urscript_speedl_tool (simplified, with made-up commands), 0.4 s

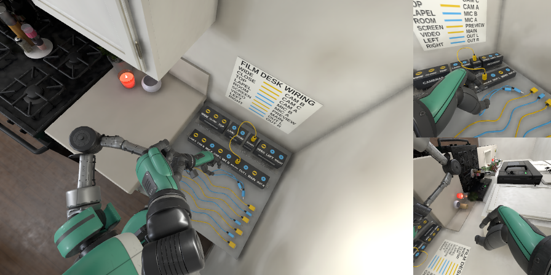R -35 445 123, 38 67 64, -85 -1 52, 10, tips 15 29 125, 15 65 125, 6 44 74, -10 40 66, -21 39 60. L 117 920 198, 52 78 -35, -68 13 -73, 14, tips 15 -26 124, 15 -68 125, 6 -43 74, -10 -41 66, -21 -39 59. Base. Camera 1028, 8 93 36, 100 -8 0

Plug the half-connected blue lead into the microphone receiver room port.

right: speedl(in_tool([0.000, 0.000, 0.000, 0.00, 0.00, 0.00]), a=5)
right: rq_move(229)
right: set_thumb([0.000, 0.000, 0.000])
right: set_index([0.000, 0.000, 0.000])
right: set_middle([0.000, 0.000, 0.000])
right: set_ring([0.000, 0.000, 0.000])
right: set_little([0.000, 0.000, 0.000])
left: speedl(in_tool([0.131, -0.063, 0.023, -0.46, 0.10, 0.44]), a=5)
left: rq_move(232)
left: set_thumb([-0.002, -0.003, -0.001])
left: set_index([-0.002, 0.002, -0.001])
left: set_middle([0.000, 0.002, 0.001])
left: set_ring([0.000, 0.002, 0.003])
left: set_little([0.000, 0.000, 0.000])
set_base([0.000, 0.000, 0.000])
